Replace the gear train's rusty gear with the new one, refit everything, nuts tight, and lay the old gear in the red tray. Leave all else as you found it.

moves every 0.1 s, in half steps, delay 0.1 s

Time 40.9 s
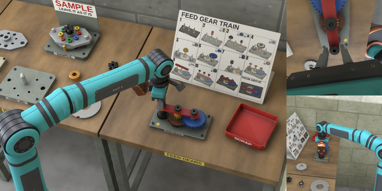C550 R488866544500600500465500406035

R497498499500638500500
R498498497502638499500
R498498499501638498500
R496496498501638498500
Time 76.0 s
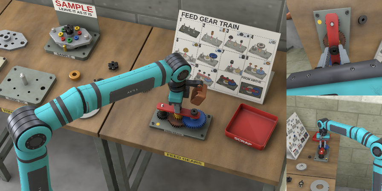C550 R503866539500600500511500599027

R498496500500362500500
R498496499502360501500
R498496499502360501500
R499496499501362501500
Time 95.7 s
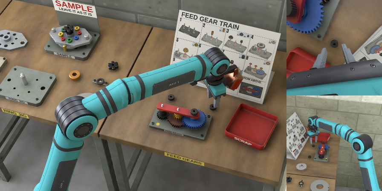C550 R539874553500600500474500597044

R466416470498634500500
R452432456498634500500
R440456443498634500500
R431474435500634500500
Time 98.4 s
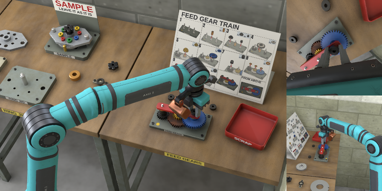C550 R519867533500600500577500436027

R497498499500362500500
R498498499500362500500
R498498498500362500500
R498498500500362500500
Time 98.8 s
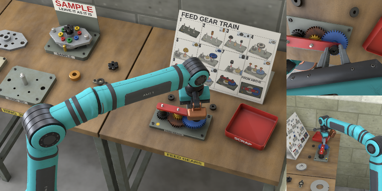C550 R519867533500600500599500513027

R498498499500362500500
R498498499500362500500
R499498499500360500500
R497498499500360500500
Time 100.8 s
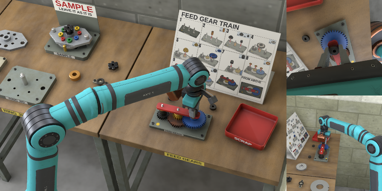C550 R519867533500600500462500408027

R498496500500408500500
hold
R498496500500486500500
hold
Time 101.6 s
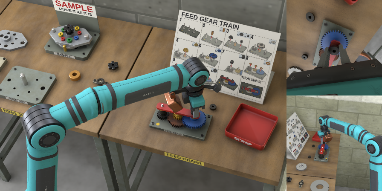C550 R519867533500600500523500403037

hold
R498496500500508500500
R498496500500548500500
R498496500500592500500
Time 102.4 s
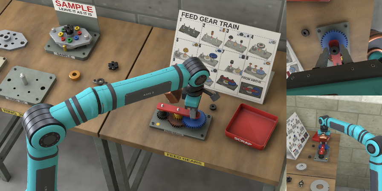C550 R519867533500600500460500408035

R497498500500638500500
R497496500500638500500
R497496498501638498500
R496496499501638498500
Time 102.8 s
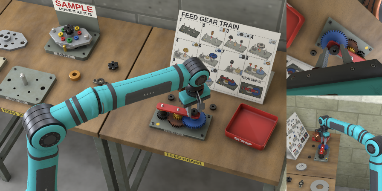C550 R519867533499600500405499468035

R496496498500638498500
R498498498500638500500
R497498499500638500500
R497498499500640500500
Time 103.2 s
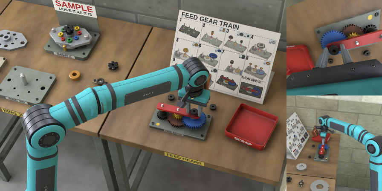C550 R519867533500600500413500549035

R497496500500640500500
R498496499500638500500
R498496499498638499500
R498498500498638500500
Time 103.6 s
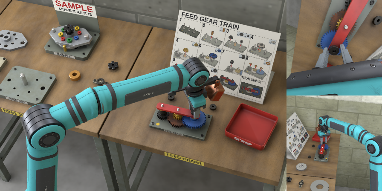C550 R519867533500600501478499598035

R498498500500638500500
R498498498500638500500
R497496499500638500500
R497496500500638500500
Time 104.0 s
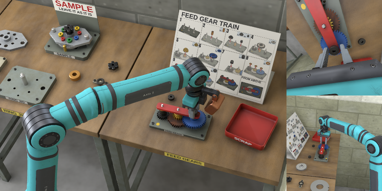C550 R519867533500600500558500582035

R497496500500638500500
R497496498500638500500
R496498499499638502500
R498498498500638500500
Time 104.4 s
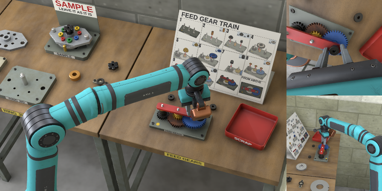C550 R519867533500600501599500512035

R498498500498640500500
R497496499500632500500
R497496499500592500500
R499496498500548500500
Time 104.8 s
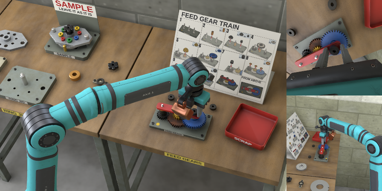C550 R519867533500600500576500434035

hold
R498498499500502500489
hold
hold
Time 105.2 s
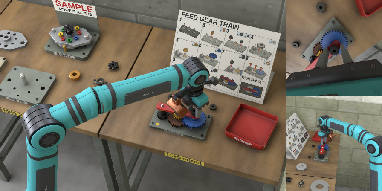C550 R519867533500600500560500420031

hold
R496496499500492500500
R496496499500454500495
R496496499500410500500
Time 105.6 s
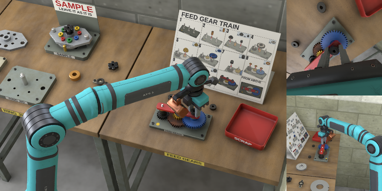C550 R519867533500600500563500422027

R496496499500376500500
R496496498500364500500
R497496499500360500500
R498496499500360500500
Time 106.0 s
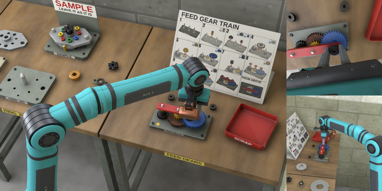C550 R519867533500600500598500482027

R498496498500360500500
R498496498500362500500
R498496499500362500500
R498496499500362500500
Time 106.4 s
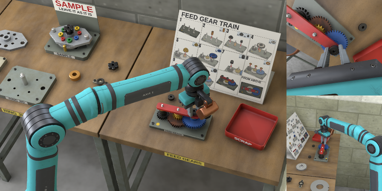C550 R519867533500600500579500561027

R499496499500362500500
R499496498500362500500
R497496499500362500500
R498496500500360500500
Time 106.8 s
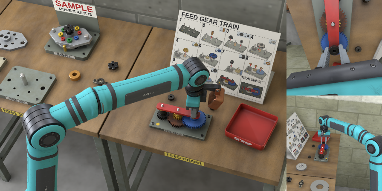C550 R519867533499600500508500600027

R498496500502360498500
R498496500502362499500
R498496499503362499500
R498496499500362500500
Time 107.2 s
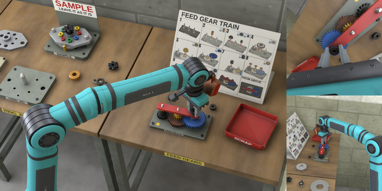C550 R519867533500600500431500572027

R497496500500362500500
R498496501500362500500
R498496501500362500500
R498496500500360500500
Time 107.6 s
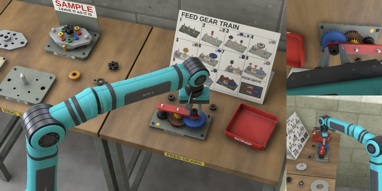C550 R519867533500600500400500497027

R498496500500360500500
R497496501500362500500
R497496501500362500500
R497496500500362500500
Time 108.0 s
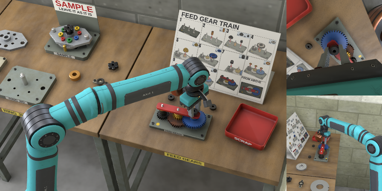C550 R519867533500600500435500424027

R497496499500362500500
R496496500500368500500
R496496499500408500500
R496496500500452500500
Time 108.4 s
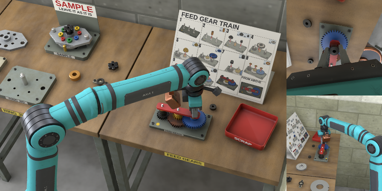C550 R519867533500600500510500401027

hold
hold
hold
R496496499500500500510
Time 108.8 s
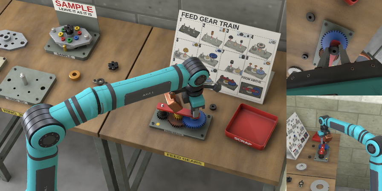C550 R519867533500600500523500403027

R496496499500500500508
hold
hold
R498498500500510500500
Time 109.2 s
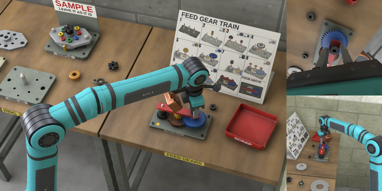C550 R519867533500600500523500403035

R498498500500548500500
R498498500500592500500
R498496498500624500500
R498496498500634500500
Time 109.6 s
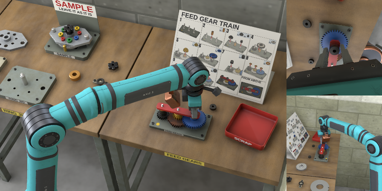C550 R519867533500600500490500401035

R498496498500638500500
R497498499500638500500
R497498500502638499500
R497496500501638499500
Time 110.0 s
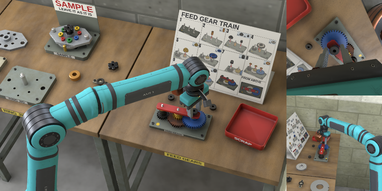C550 R519867533500600500420500440035

R497496498501638498500
R496496499500638500500
R498498498500638500500
R498498498500640500500
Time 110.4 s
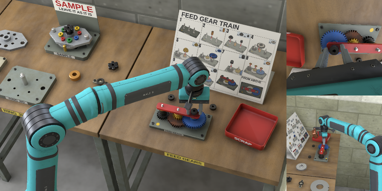C550 R519867533500600500402500520035

R497498499500640500500
R497496499500638500500
R497496500499638499500
R498496499498638499500
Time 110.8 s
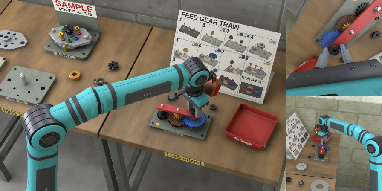C550 R519867533499600500449500586035

R498496499499638497500
R498496500500638498500
R496498500500638500500
R496498499500638500500
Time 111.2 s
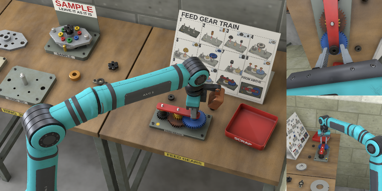C550 R519867533500600500530500595035

R497498499500638500500
R499496498500638500500
R499496499500638500500
R498496499500638500500
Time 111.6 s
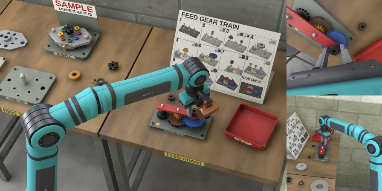C550 R519867533500600500591500542035

R498498499500640500500
R496498500500640500500
R498498498500638500500
R497496499500630500500
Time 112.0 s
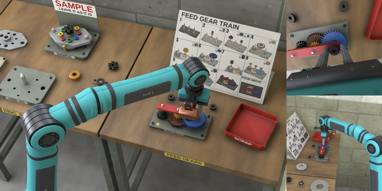C550 R519867533500600500592500460035

R497496499501592502500
hold
hold
R498498499500502500489
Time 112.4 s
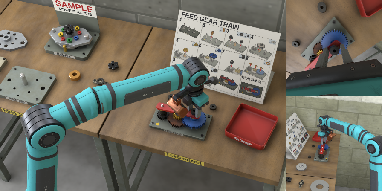C550 R519867533500600500561500421035

hold
hold
hold
R498496499500492500496
R498496499500454500500
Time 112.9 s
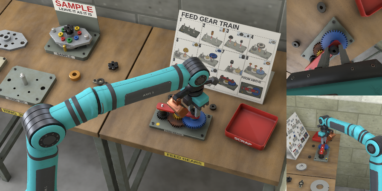C550 R519867533500600500561500421027

R497496500500410500500
R497496500500378500500
R497496500500366500500
R497496499500362500500
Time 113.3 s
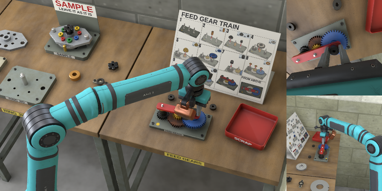C550 R519867533500600500592500462027

R498496499500360500500
R498496498500360498500
R498496500500362498500
R498496499500362500500
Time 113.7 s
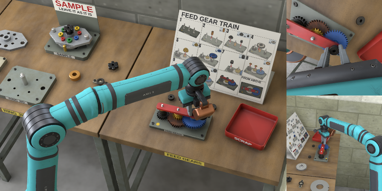C550 R519867533500600500590500544027

R498496499500362500500
R497496500503362500500
R497496499502362499500
R497496499502362499500
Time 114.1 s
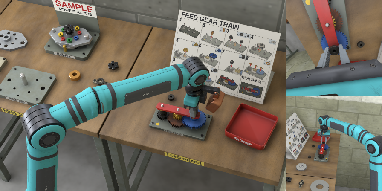C550 R519867533500600500528500596027

R498496500502360500500
R498496500502360500500
R498496500502362500500
R498496499502362501500
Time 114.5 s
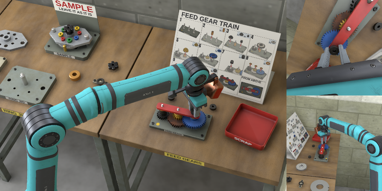C550 R519867533500600500447500585027

R497496500502362501500
R497496500500362500500
R497496499500362500500
R498496501501362502500
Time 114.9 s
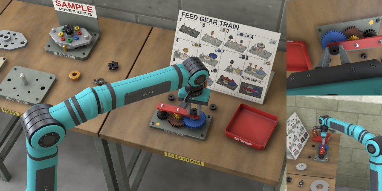C550 R519867533500600500402501518027

R498496500500360502500
R498496500500360500500
R498496499500362500500
R497496501500362500500
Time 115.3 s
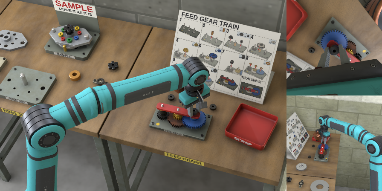C550 R519867533500600500421500439027

R497496500500362500500
R497496499500362500500
R497496499500370500500
R498496498500408500500
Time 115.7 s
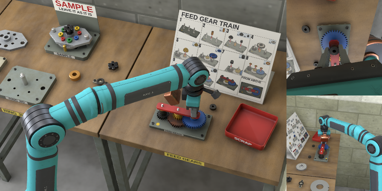C550 R519867533500600500492500400027

R498496500500452500500
hold
hold
hold
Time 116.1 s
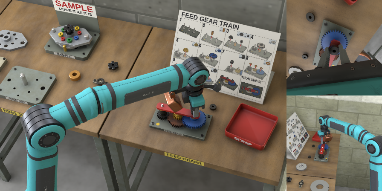C550 R519866533500600500523500403027

R496496499500500500510
R496496499500500500508
R496496499500508500500
R498498500500546500500
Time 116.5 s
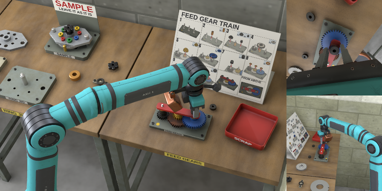C550 R519866533500600500523500403035

R498498500500592500500
R498498498500624500500
R498496498500636500500
R498496498500638500500
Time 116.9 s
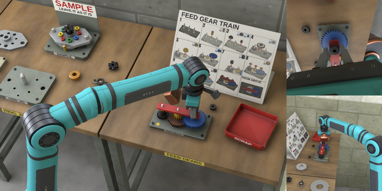C550 R519867533500600500470500405035

R497496499500638500500
R497498500500638500500
R499498499501638499500
R498498499501638498500
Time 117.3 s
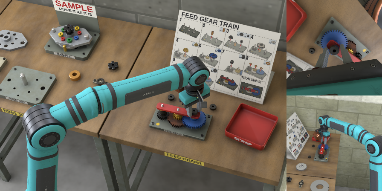C550 R519866533500600500409499458035

R496496499501638498500
R496496500500638500500
R498496498500638500500
R497496499500638500500
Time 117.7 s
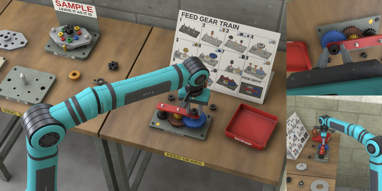C550 R519866533500600500408500540035

R497498499500640500500
R497496500500640500500
R498498499498638499500
R498496499498638499500
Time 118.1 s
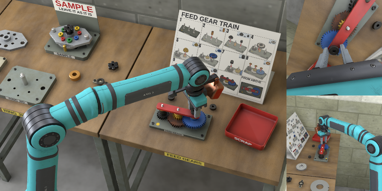C550 R519866533499600500469499595035

R496498499498638500500
R496496500500638500500
R498496498500638500500
R499496498499638498500
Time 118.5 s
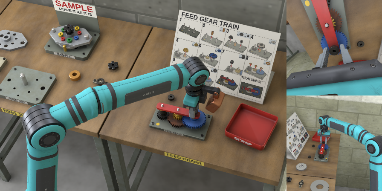C550 R519866533500600500549500587035

R499498498499638498500
R497498500500638500500
R496498500500638500500
R496496499500638500500
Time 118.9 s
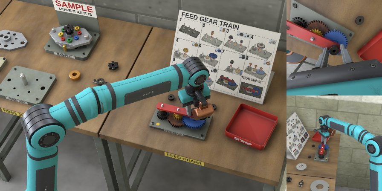C550 R519866533500600500598500522035

R498496498500638500500
R498496498500638500500
R497498499500632500500
R497498499500592500500
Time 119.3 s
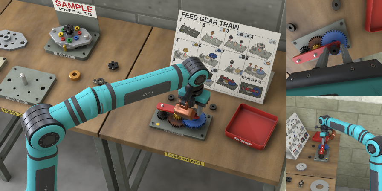C550 R519866533500600500582500443035

R497498500500548500500
R498496499
R498496499502502501489
hold
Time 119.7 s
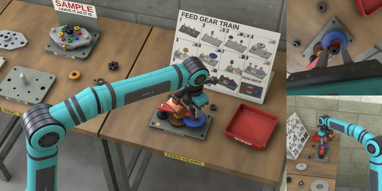C550 R519866533500600500560500420034

R497498500500500500500
hold
R497498500500492500495
R497496500500454500500
